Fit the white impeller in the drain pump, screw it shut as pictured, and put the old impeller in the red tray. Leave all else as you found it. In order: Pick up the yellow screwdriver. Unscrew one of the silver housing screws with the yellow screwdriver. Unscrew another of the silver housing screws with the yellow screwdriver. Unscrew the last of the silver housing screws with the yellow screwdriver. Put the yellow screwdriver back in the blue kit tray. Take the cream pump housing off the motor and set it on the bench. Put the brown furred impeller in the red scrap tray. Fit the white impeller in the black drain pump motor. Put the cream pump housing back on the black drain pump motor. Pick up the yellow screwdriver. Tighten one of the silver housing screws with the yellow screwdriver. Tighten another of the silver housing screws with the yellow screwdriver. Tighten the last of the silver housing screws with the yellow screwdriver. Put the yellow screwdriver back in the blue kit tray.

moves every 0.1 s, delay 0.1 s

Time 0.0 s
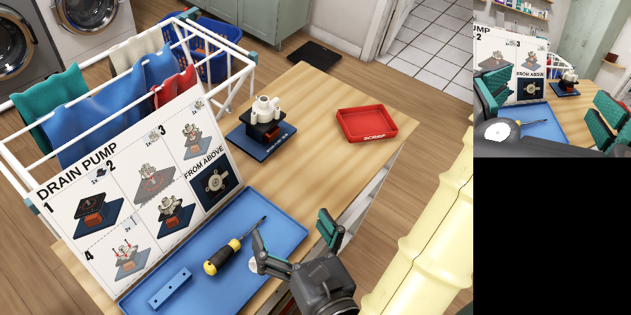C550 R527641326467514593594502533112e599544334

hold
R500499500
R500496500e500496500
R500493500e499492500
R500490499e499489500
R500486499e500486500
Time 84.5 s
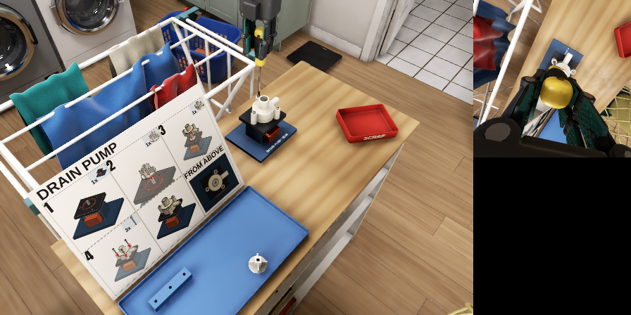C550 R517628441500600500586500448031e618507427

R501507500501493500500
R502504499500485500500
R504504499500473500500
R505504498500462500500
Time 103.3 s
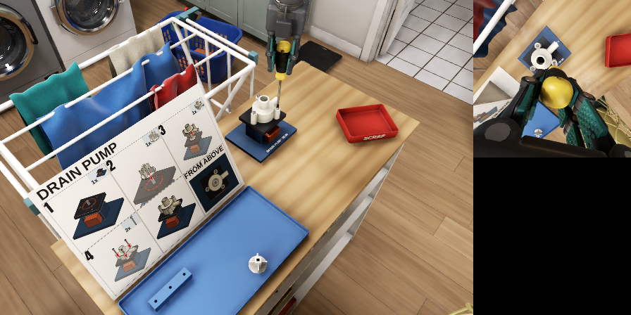C550 R531630429500600501599500483031e629502428

R507504500499450499500
R507505501499448499500
R507504502499447499500
R507505503499447499500e518524515
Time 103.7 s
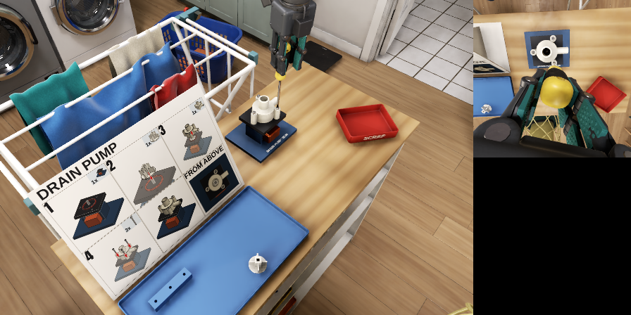C550 R533630429499600501583500555031e636509434

R507504505499448499500e517526515
R505504506499449499500
R504504507499449498500
R502504507500449498500
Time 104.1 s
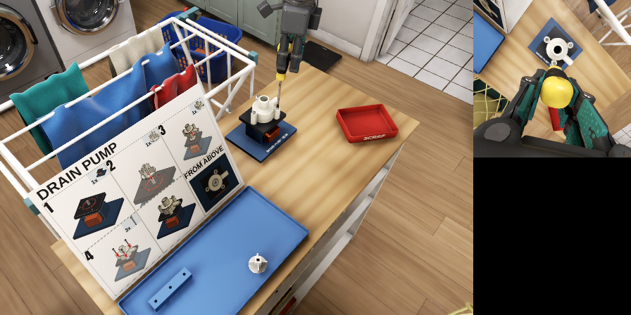C550 R536630431498600500520500598031e644518440

R501505507500449498500
R500505507501450498500
R499505506501451499500
R497505506501452498500
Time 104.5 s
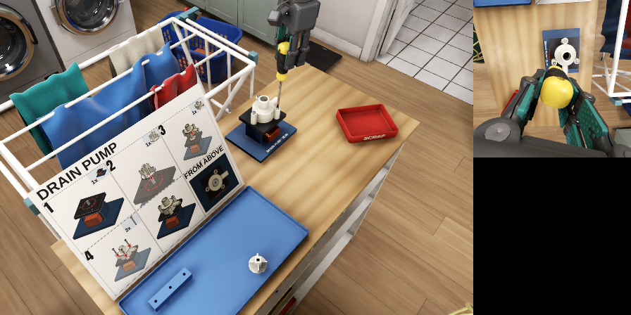C550 R536630434499600500446500584031e647524442

R496505506501451498500
R495505505501450499500
R495505504501450499500
R494505502502450499500
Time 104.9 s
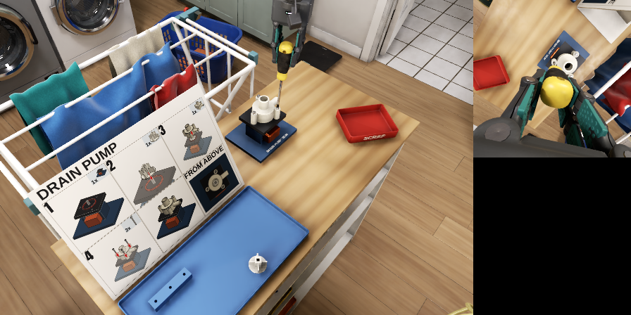C550 R533629437499600499403500525031e647529444

R493505501502449499500
R493505500501448499500
R494505499501449500500
R494504497501449500500
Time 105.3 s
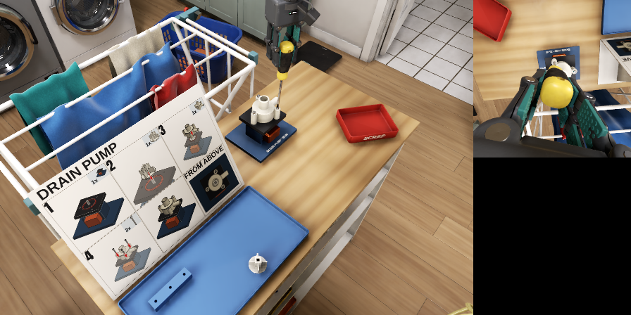C550 R530629437500600499413500450031e644532444

R495503495501448500500
R495501494501448500500
R497497496501465500500
R499494499
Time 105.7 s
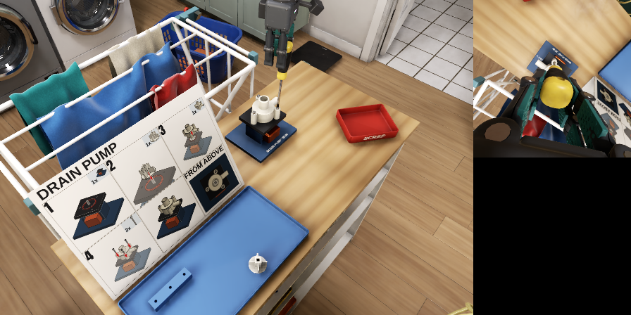C550 R528629434501600500470500405031e642535445

R501494502500515501500
R504497504500538501500e504498500
R505499505500549500500
R505499504500552500500
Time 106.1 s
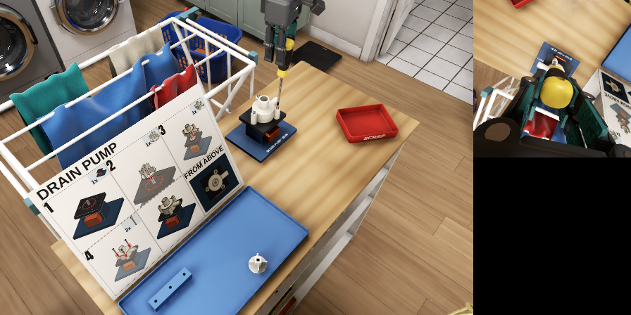C550 R529628436500600500441500420031e644534445

R506499502500551500500
R507500500500550500500
R507499500500550500500
R507499499500549500500
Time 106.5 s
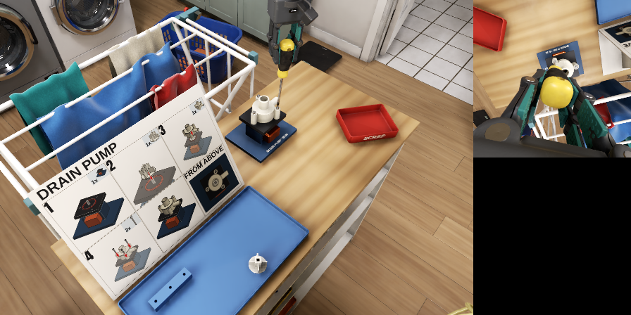C550 R532628437500600500401500485031e645531444

R507500497500549500500
R505499495500549500500
R505499494500550500500
R504499494500550500500
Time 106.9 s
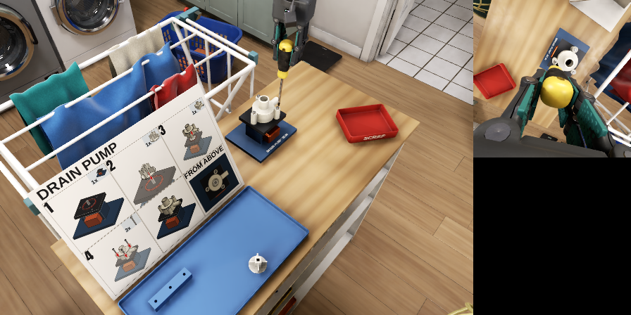C550 R535628436500600500418500557031e647527443

R503499493500550500500
R502499493500549500500
R500499492500550501500
R499500492500550500500
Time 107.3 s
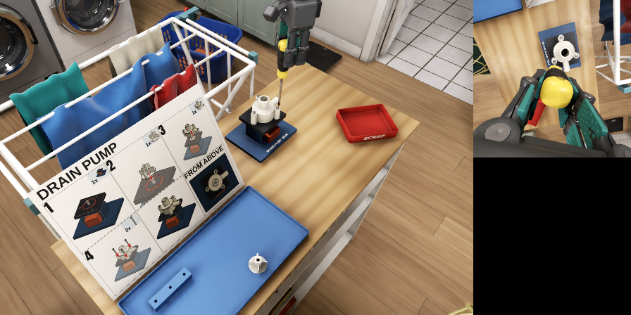C550 R536628433500600500481500598031e646521441

R497499493500549500500
R496500493500549500500e488481490
R496499494500550500500e486479488
R495499494500551500500
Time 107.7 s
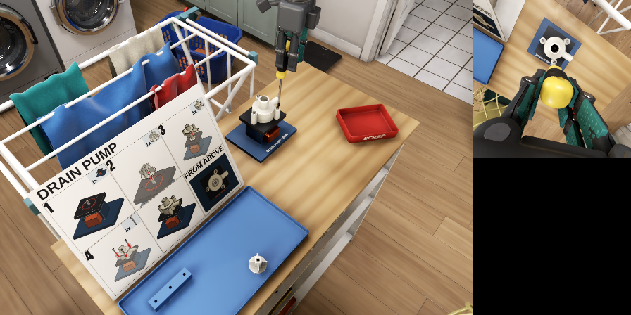C550 R535628430500600500554500584031e642515438

R494499495500552501500
R493499497501552501500
R493499499500552500500
R492499500500553500500
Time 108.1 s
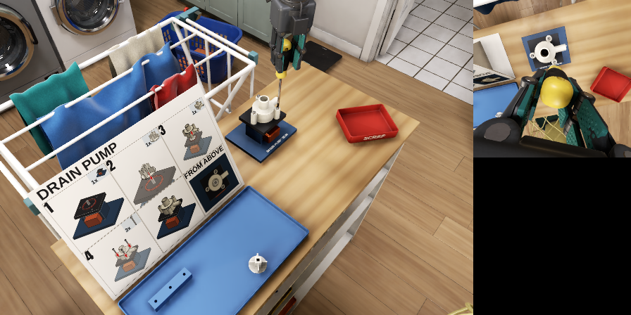C550 R532628429500600500598500520031e635507432

R493499501500549500500
R496499501500529500500
hold
hold
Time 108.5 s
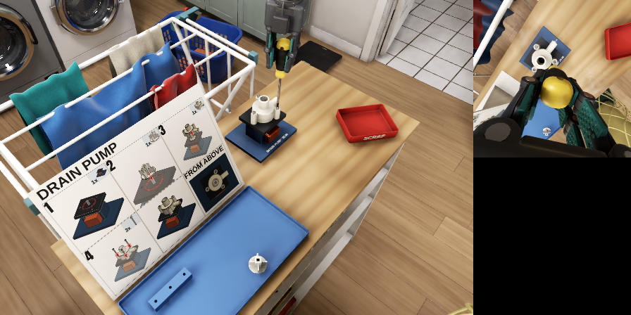C550 R530628429500600500593500464031e629501427

hold
R500500500
R500501500
R500505500501501500500
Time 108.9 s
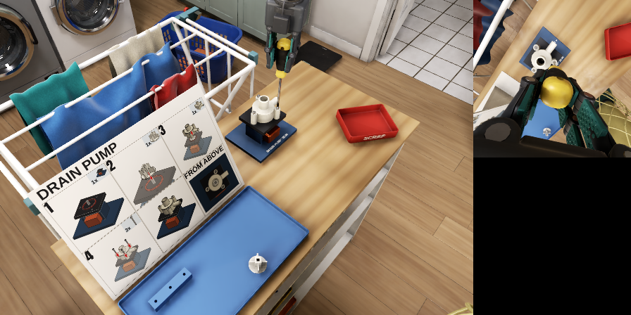C550 R530628430500600500594500465031e629501427

R501508499501500500500
R501505499500493500500
R502505499500485500500
R504505499499473499500
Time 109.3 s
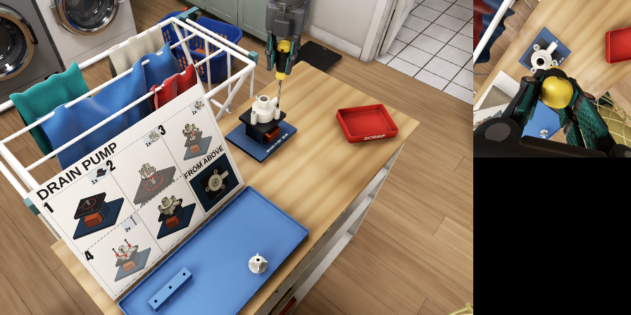C550 R530630429500600501596501471031e628501427

R505504499499462499500
R507504500499453499500
R508504501499448499500
R508504502499447499500
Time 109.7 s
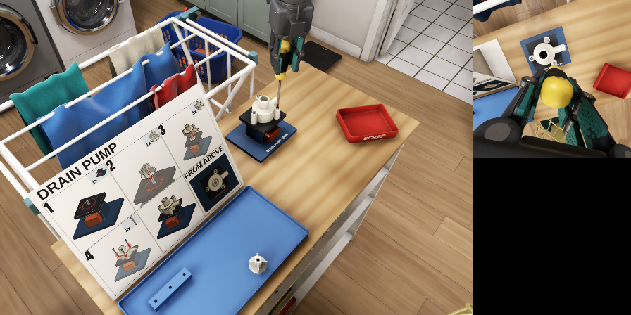C550 R532630429499600501595500532031e633506432

R508504503499447499500
R506504504499448498500e515524514
R505504506499449498500e512524513
R504504507499449498500e510521511
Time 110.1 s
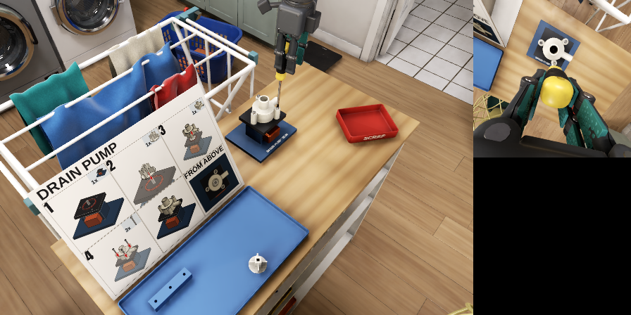C550 R535629430499600501544500590031e642515438

R503505507500450498500
R502505507501450498500
R501505507501450498500
R499505507501450498500
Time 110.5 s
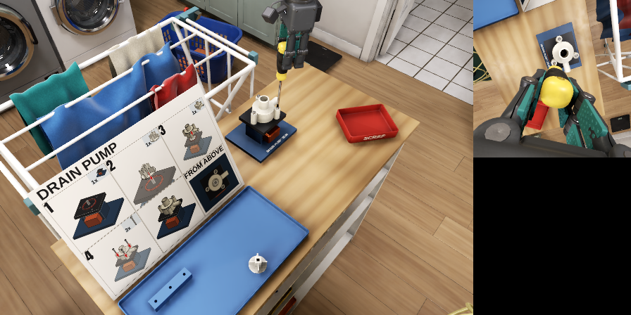C550 R536629434498600499469500595031e646522442

R498505507501450498500
R496505506501450498500
R495505505502450499500
R495505504502449499500
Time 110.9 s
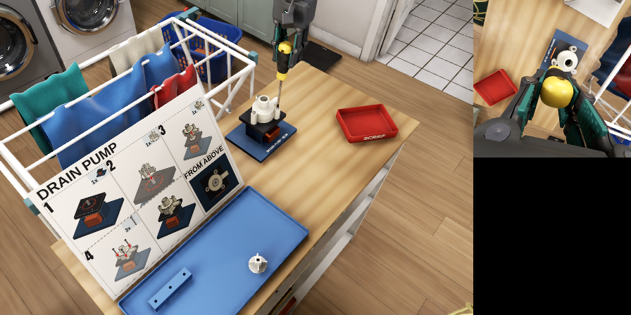C550 R534629436499600499412500548031e647527443

R494505503501450499500
R494505502501450499500
R493505500502450500500
R494505499502449500500
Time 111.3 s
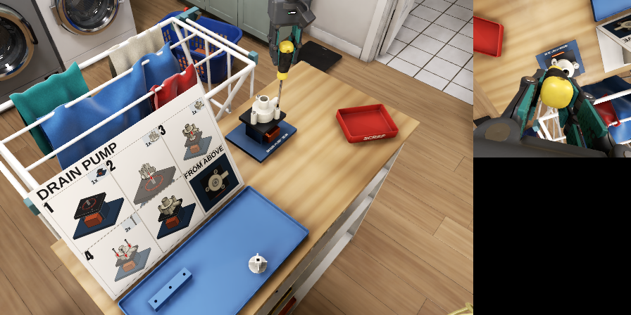C550 R531629437500600499403500474031e645531444

R494505498501448500500
R494503497501447500500
R495501495501447500500
R497498495501460500500
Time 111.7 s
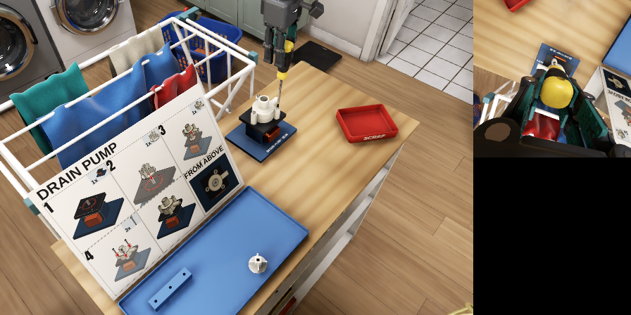C550 R529629435501600499451499413031e643534445

R499495498501481500500
R500493501501506500500
R502496503500532501500e504498500
R504499504500547501500e505497500
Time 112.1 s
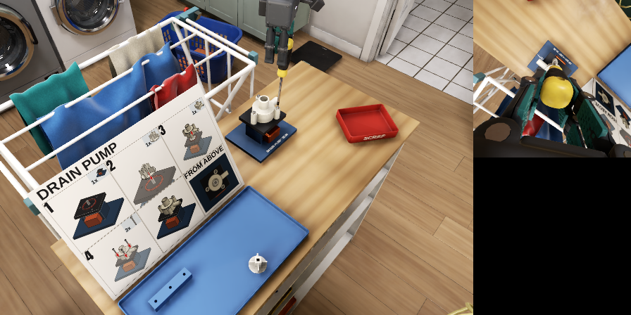C550 R528628435500600500462500407031e643534445

R506499504500551500500e504494499
R506499503500552500500
R507500501500551500500
R507499500500550500500
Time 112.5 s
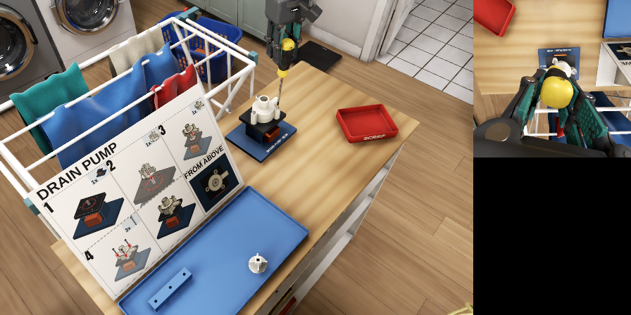C550 R531628437500600500408500461031e645532444

R507499499500550500500
R506500498500549500500
R505499496500549500500
R505499495500550500500
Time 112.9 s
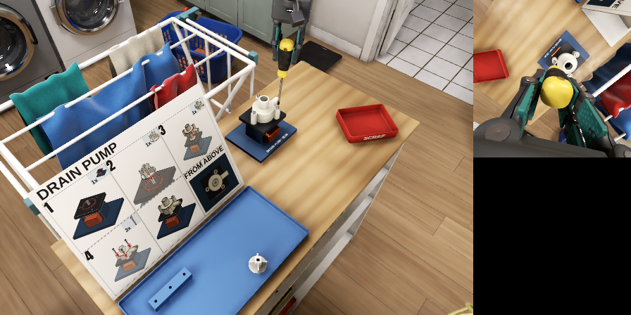C550 R534628437500600500406500535031e646528443

R505499494500550500500
R504499493500549500500
R502500492500549501500
R500499492500550501500
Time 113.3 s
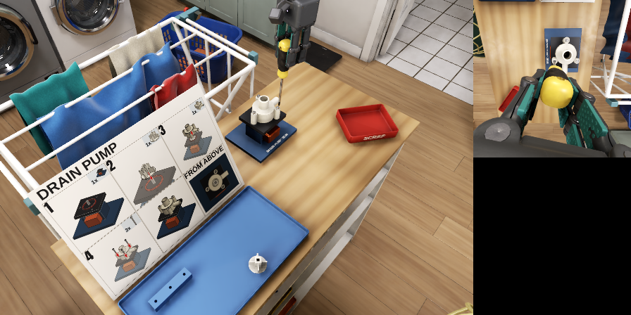C550 R536628434500600500457500590031e646523442

R499499492500550500500
R498499493500549500500
R497500493500549500500e489482491
R496499493500550500500e486478488
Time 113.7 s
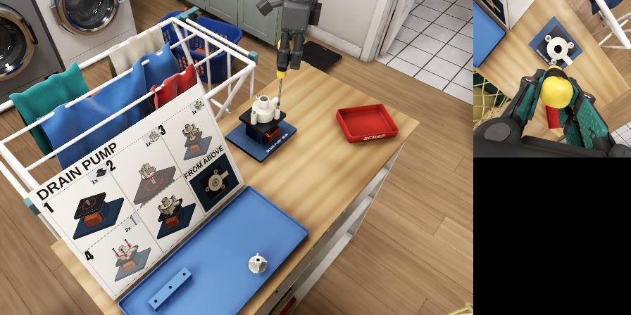C550 R535628431500600500531500595031e644517439

R495499494500551500500e485479487
R494499495500551501500
R493499497500552501500
R493499499500552500500
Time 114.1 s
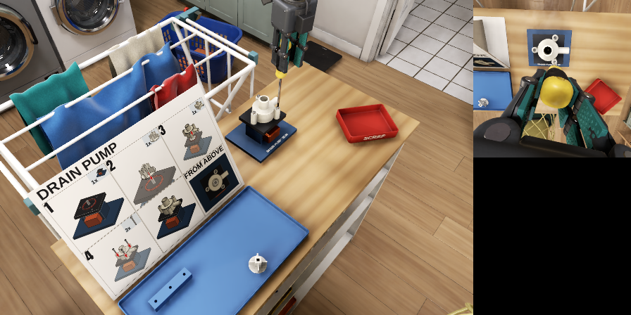C550 R533628429500600500589500545031e637509434

R493499500500553500500
R493499501500552500500
R495499501501536500500
R498499500501513500500
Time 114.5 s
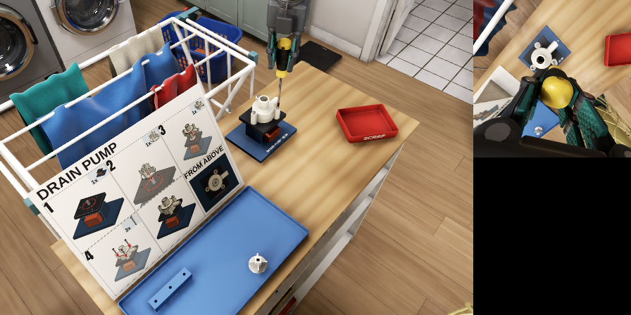C550 R530628430500600500595500469031e630501428

R500500499500502500500
hold
hold
R500504500
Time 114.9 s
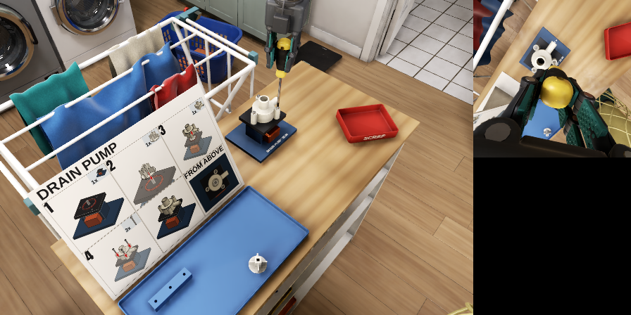C550 R530628430500600500593500464031e628500426

R501508500
R501507499500495500500
R502505499500488500500
R503505499500476500500
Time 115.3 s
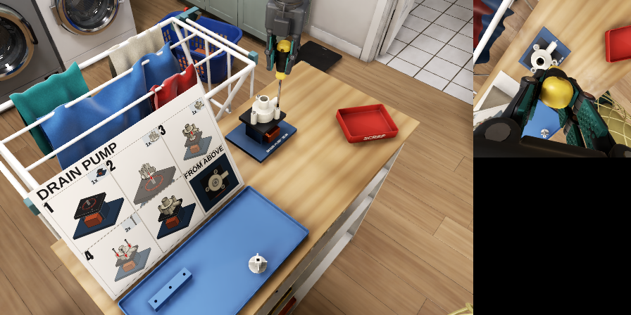C550 R530629429500600501595500470031e628501427

R505505499499463500500
R507505500499454499500
R508505501499448499500
R508505502499446499500
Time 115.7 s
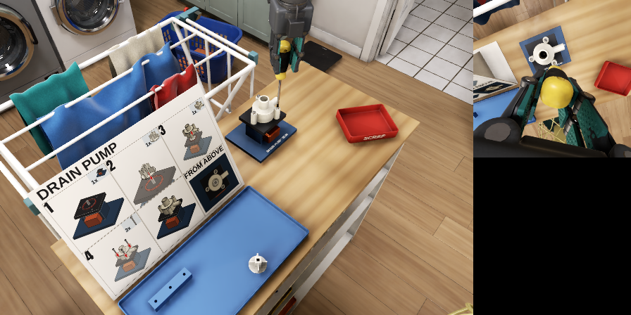C550 R532629429500600501596500528031e633506431

R507505503499447499500
R506505504499448499500
R505505505499449499500e515525514
R504505506499450498500e511523512
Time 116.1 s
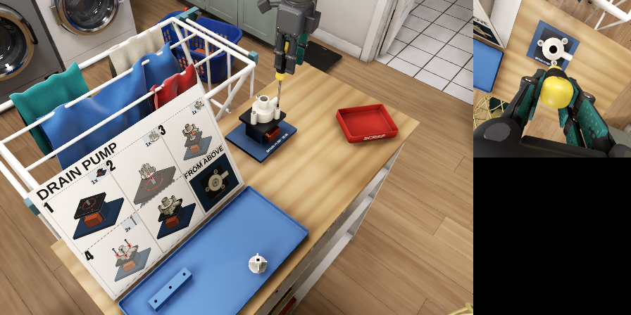C550 R535629430499600501547500588031e641513437

R503505507499450498500e509520510
R502505507500450498500
R501505507500450499500
R499505507500450499500
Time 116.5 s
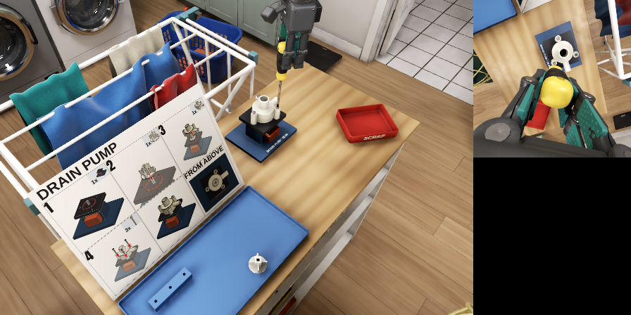C550 R536629433499600500473500596031e646522441

R498505506501450498500
R496505506501450498500
R495505505501450499500
R495505504501449499500
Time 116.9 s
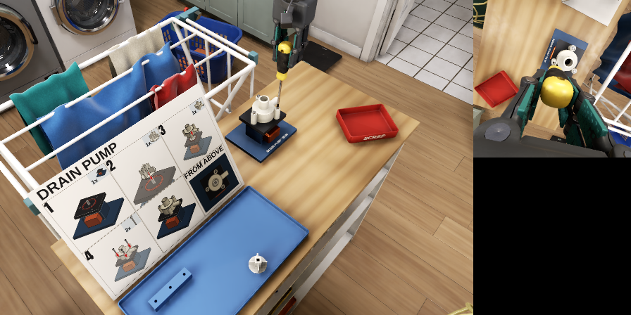C550 R534629436499600499414500551031e647527443

R494505503501450499500
R494505501501450500500
R494505500502450500500
R494505499501449500500
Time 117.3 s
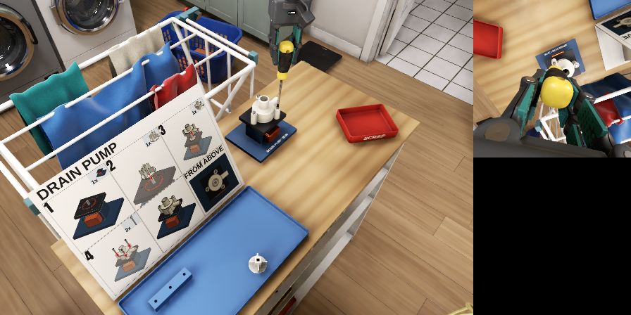C550 R532629437500600499403500478031e645531444

R493505498501448500500
R494504496501448500500
R495502495501448500500
R496499495501456500500
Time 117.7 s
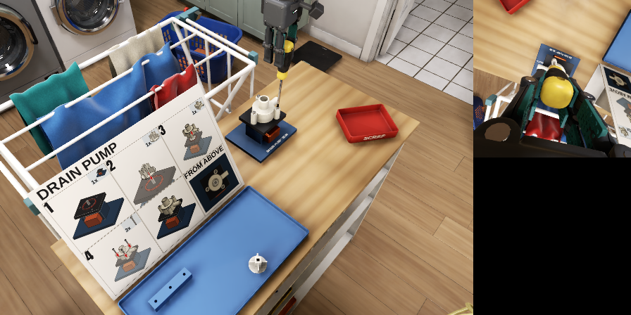C550 R529629435500600499447500415031e643534445

R498496498500476500500
R500493501500500500500
R502495503501527501500
R504498504501545501500
